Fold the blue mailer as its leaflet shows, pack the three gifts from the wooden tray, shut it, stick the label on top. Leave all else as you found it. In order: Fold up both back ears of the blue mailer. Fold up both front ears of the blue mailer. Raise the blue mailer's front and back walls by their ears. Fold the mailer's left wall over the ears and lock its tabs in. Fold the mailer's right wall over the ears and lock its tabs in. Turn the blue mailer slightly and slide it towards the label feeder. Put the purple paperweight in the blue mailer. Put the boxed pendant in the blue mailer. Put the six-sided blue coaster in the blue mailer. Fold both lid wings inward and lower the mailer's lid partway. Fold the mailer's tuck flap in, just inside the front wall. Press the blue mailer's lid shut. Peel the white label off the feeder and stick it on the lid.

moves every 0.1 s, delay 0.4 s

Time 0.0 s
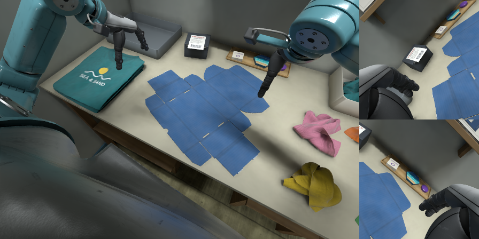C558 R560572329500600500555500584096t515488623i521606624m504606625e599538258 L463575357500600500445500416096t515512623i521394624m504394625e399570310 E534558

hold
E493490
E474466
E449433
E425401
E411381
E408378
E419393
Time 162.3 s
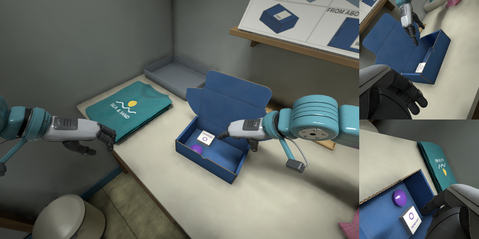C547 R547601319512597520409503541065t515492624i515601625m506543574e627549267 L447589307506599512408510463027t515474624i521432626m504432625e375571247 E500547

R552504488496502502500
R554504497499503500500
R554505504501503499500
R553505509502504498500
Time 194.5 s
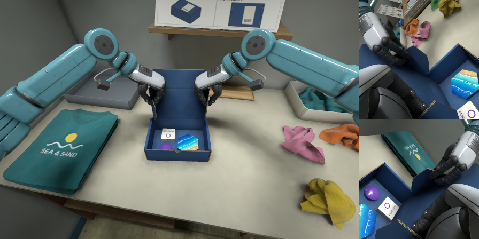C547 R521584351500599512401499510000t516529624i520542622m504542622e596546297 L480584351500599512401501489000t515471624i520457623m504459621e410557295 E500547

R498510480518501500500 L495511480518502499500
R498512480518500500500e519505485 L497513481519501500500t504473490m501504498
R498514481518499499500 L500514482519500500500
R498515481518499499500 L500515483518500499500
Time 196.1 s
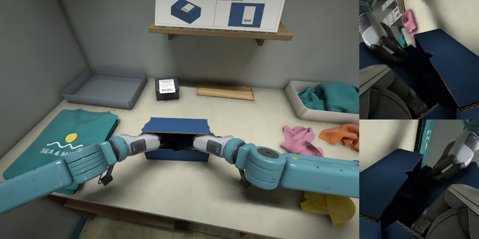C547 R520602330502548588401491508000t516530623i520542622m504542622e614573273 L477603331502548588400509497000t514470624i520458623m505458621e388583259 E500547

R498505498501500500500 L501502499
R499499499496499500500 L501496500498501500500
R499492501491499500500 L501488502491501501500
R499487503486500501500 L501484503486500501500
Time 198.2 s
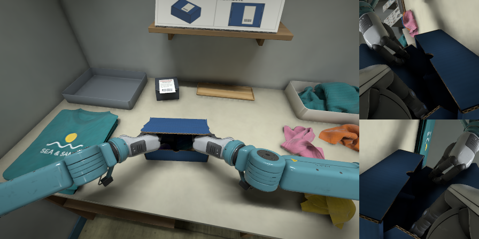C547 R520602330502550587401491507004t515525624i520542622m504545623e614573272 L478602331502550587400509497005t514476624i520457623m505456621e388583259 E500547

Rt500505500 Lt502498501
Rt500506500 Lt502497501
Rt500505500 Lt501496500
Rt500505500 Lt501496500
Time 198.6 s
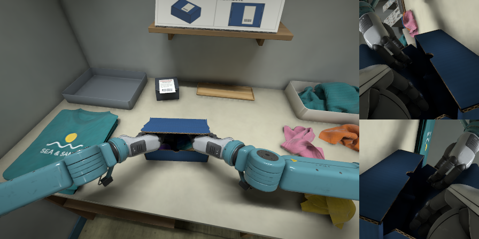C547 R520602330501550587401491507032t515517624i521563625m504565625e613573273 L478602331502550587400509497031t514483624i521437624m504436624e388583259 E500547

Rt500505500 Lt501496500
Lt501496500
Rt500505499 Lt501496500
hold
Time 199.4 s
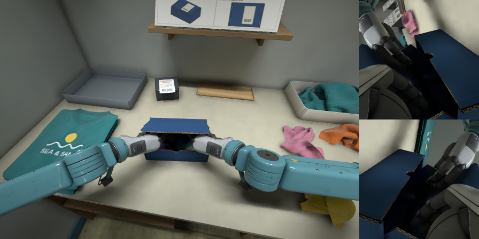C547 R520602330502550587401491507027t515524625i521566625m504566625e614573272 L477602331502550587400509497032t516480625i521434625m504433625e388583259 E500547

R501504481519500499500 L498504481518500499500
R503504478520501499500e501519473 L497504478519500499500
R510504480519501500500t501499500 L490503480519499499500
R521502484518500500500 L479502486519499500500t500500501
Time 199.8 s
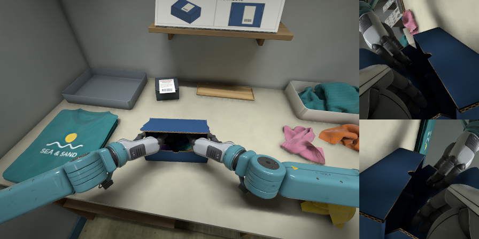C547 R520602328502542591401490506030t514524624i521570625m504570625e614577269 L477602329502542591400509498036t515481624i521431625m504431625e388586254 E500547

R531500492514500499500t500499500 L468502495515499501500t500499501
R538498503509500499500 L460500504508500501500t500498501
R532498508 L466499509504500500500t500496500
R517498506502500500500 L482499506t500496500
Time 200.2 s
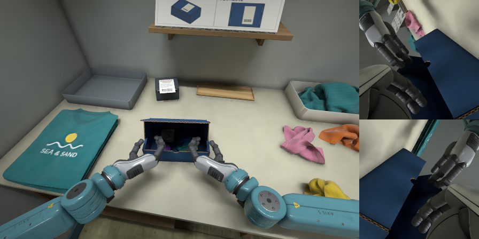C547 R522603320503517599401490504030t515525624i521570625m504570625e615584258 L475603321503517599401511501037t515482624i521430625m504430625e390594235 E500547

Lt500496500
L500499500500499500500
hold
L500500501
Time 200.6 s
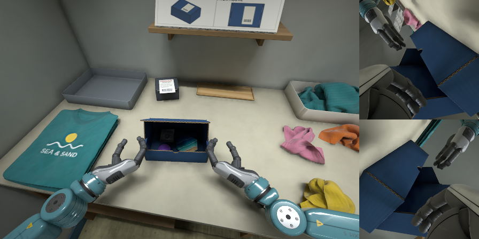C547 R534602320502503600401490502031t515524624i521570625m504570625e623577250 L463602321503503600401510503035t515481625i521430625m504430625e393596217 E500547

R501499501499500500500t500497500i500503500m500503500 L500500501499500500500t499503500i500498500m500497500
R504495506495500502500t500491500i500509500m500509500 L499498504495500500500t499508500i500492500m500491500
R507489513490501504500t500486500i500514500m500514500 L497495508491501501500t500514500i500487500m500486500
R510484519486502505500t500486500i500513500m500513500 L494493512488501501500t500517500i500483500m500484500
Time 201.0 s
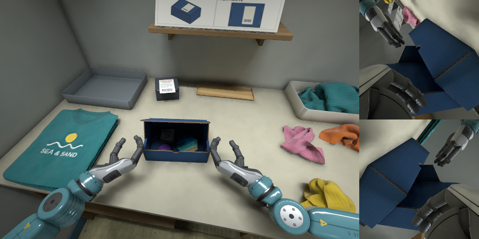C547 R537602320502502600401490502031t515524624i521570625m504570625e624576249 L460602322502502600401510502031t516476625i521430625m504430625e394596216 E500547

R512481520483502506500 L491493514485501502500t500514500i500487500m500487500
R511479518482502507500 L490493514484501502500
R507479514482501507500 L489493514484501502500
R503480510482501507500 L490493514484501502500
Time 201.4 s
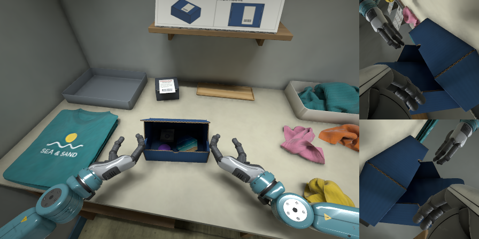C547 R538600323503509600401487504047t515516624i521579625m504579625e625574250 L460601324503509600401510502046t515483625i521423626m504422625e387591223 E500547

R501479506482502507500 L490493515483501502500
R500479504482502507500 L491493516483501502500
R498480502482502507500 L492492516484501501500
R496481500482502507500 L494493516484501501500
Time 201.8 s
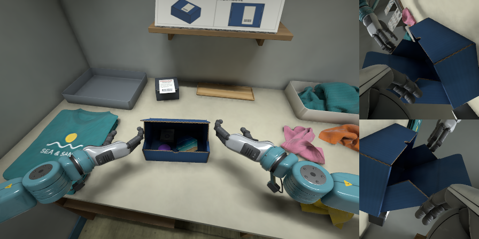C547 R542593330503534594403480510064t515507624i521586625m504586625e629564254 L456599329503530595400508501072t515497625i521410626m504409625e374572241 E500547

R495481499482501507500 L496494517483502501500
R493481499482501507500e496480514 L498494519483502500500
R491482499481502507500 L499495520484502500500
R487484497481502507500 L502497522484502500500
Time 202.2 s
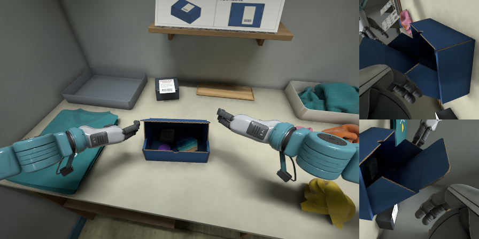C547 R542585332501557582405475519064t515507624i521586625m504586625e630554258 L452598335503551586400505500073t515497625i521410626m504409625e371556252 E500547

R485485495482502507500 L506497524484503499500
R483486494482501507500 L510499526484504499500
R481487493482501507500 L512500527484504498500
R478488492482502506500 L515502528484503498500
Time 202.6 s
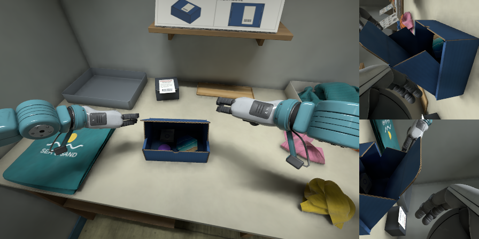C547 R539577331497576565408472528064t515507624i521586625m504586625e629547264 L450596342504570572400505502073t515497625i521410626m504409625e373545263 E500547

R477490492482502506500 L518503528484503498500e535503537
R476491493482502507500 L521505527484502499500
R476493494482502507500 L523506526484501501500
R475495496483502507500e483495519 L526509521485499503500
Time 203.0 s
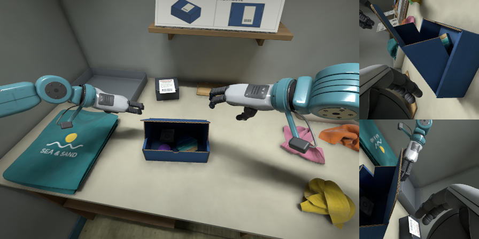C547 R532572328490589543412472537064t515507624i521586625m504586625e625543271 L454596352509584553400507505073t515497625i521410626m504409625e382544276 E500547

R475497497483501507500 L529512516486497504500
R476499499483501507500 L533515512486495505500
R477502500482502507500 L536518508487495506500
R475504501482502507500 L539519504489495506500
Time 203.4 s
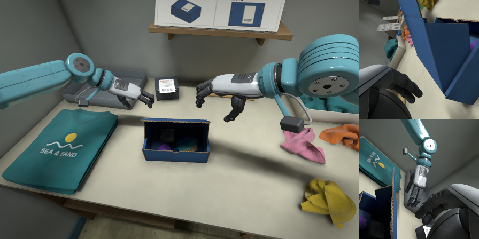C547 R522568323482597519415475547064t515507624i521586625m504586625e618541280 L462598363512594532401510507073t515497625i521410626m504409625e398545291 E500547

R471505501483502507500 L539520498492496505500
R466508500486502506500 L536519491496498503500
R464511500489501505500 L530516486499499501500e509503502
R469512500494501503500 L522512486
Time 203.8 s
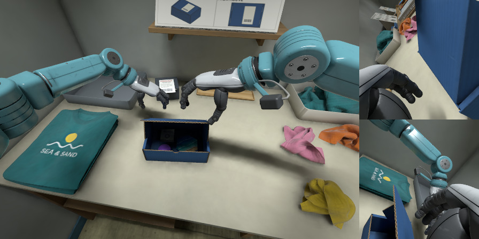C547 R511568322473596495419480555064t515507624i521586625m504586625e611541287 L476605367505599512400505500073t515497625i521410626m504409625e421547302 E500547

R478511501 L515508489
R489507501 L508504494
R496503500500500500500
L500500499
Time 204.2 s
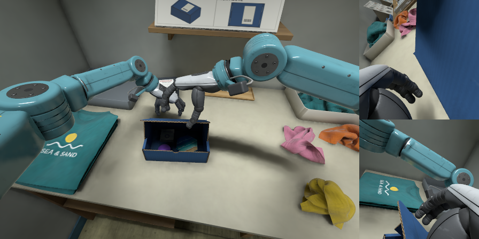C547 R497571321465590475421486560064t515507624i521586625m504586625e600545295 L491612364500600504400500497073t515497625i521410626m504409625e434550304 E500547

hold
L500500500
R501500499501499499500
R500501498501496496500
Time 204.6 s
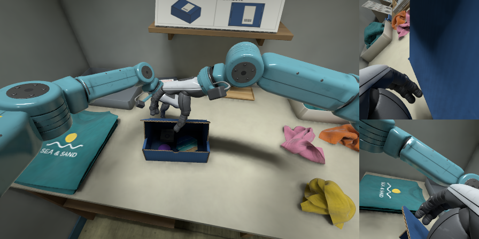C547 R491574321464590474422487561064t515507624i521586625m504586625e596547297 L495615361500600504400500496073t515497625i521410626m504409625e433550304 E500547

R500505495501493494500 L500500499501500500500
R500510490503490494500e495496503
R500518483504490497500 L499500500501500500500
R501526476506491502500 L500500500501500500500
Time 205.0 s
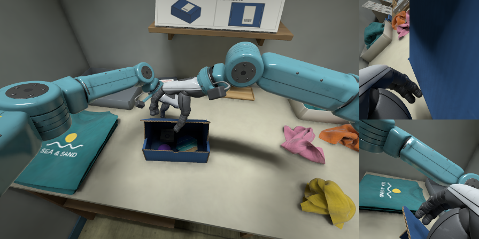C547 R491574321465590474421487560064t515507624i521586625m504586625e596547297 L495615361500600504400500496073t515497625i521410626m504409625e433550303 E500547

R502534474507492505500 L500500499502500500500
R501538475508493504500
R501540479508493503500 L499500500501500500500
R500542483508493504500 L500500500501500500500
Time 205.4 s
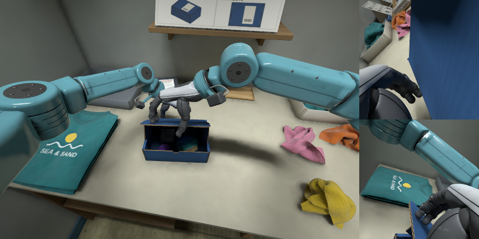C547 R492578317474593474414490550065t515507624i521587625m504586625e594546298 L495615361500600505400500497073t515497625i521410626m504409625e432550303 E500547

R501542488508494504500e506523488 L500500499
R501539492508494504500 L500500499501500500500
R501532496507494503500 L499500499501500500500
R501523499506495502500t498500500m501500501 L499500500501500500500
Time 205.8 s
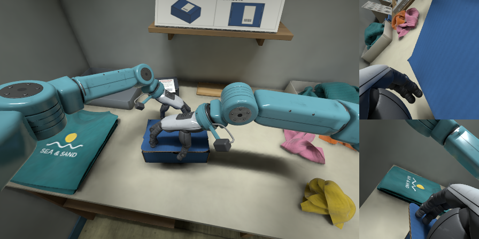C547 R492593307471594481410480539065t515507624i521587625m504587625e599557294 L494615361500600507400500496073t515497625i521410626m504409625e431550303 E500547

R501516501506496501500 L500500500501500500500
R501513502507497502500 L500500499
R501514501508497502500t498501500m500499501
R501515502508496502500 L500500499
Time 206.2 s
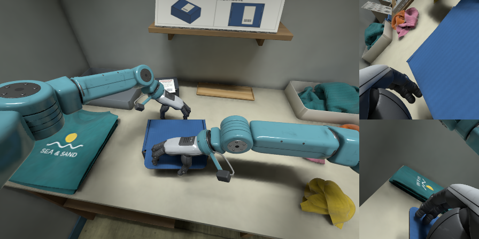C547 R492609304467594489409471528066t516507624i521587625m504587625e601566289 L494615360500600509400500496073t515497625i521410626m504409625e429549303 E500547

R501516503506494502500t497502500
R501515506504493502500 L500501499
R501508508503494501500t497501500e496486510 L500501498
R501499508502495501500t497501500m499497501e497486509 Li501499500
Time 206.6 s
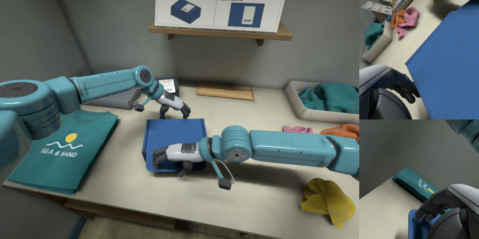C547 R492614305463593498409464520066t516506624i521587625m505588625e602569287 L494615360500600510400500496073t515497625i521410626m504409625e429549303 E500547

R501489508502496501500e500488506
R501481509503496501500m499497500 L500500498
R501478511504497501500t493501499 Li503500500
R500478513505498501500t491501499 Li503501500
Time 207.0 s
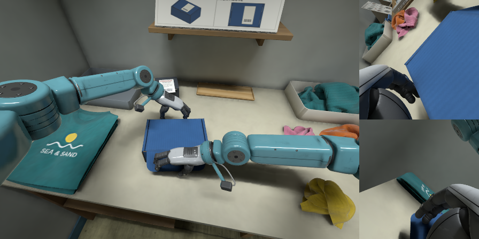C547 R493618306458591502410458509066t516507625i521587625m505589625e602567288 L494615360500600510400500496073t515497625i520410626m504409625e428549303 E500547

R500480515505499500500t490500499 Li504501500
R501482517505500499500t490500499m500499499
R501486518505501499500t492499499 Li504502500
R501490517503501498500
